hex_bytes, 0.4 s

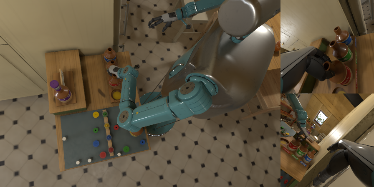R 241 883 721, -47 88 -11, -86 -48 -19, 96, tips 15 -12 123, 21 106 124, 4 106 125. L -8 1047 452, -2 100 -2, 85 0 -53, 25, tips 15 -26 124, 25 -65 125, 6 -66 126. Base. Camera 1194, 14 94 30, 99 -15 0

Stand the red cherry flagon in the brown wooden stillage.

8008008008008008000008008008008008008008008008007FF7FA7FA8008008009627EE92383B81272E81D80373381F800800800
